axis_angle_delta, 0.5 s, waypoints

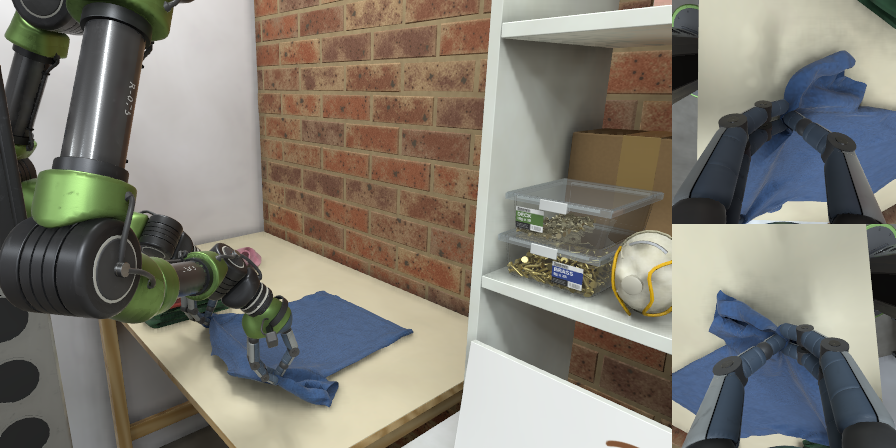R 278 -158 65, 9 -1 -100, -94 34 -9, 0, tips 0 -7 144, 12 4 147, -12 3 146. L 277 144 65, 9 0 -100, 96 26 8, 0, tips 0 8 144, 12 -3 146, -12 -3 146. Base. Camera -153 -876 587, 61 75 -27, 78 -63 0

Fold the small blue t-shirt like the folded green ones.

right position: 0.1 -0.1 -0.1; rotation: 0.26 0.94 0.21 0.1; gripper: 0.0; thumb: 0.0 2.9 -2.0; index: 0.0 -2.6 -1.5; middle: 0.0 -2.3 -1.4
left position: 0.1 -0.1 0.0; rotation: 0.76 0.57 0.33 0.1; thumb: 0.0 -2.9 -1.9; index: 0.0 2.3 -1.4; middle: 0.0 2.5 -1.5
base: -4.4 -0.8 0.0
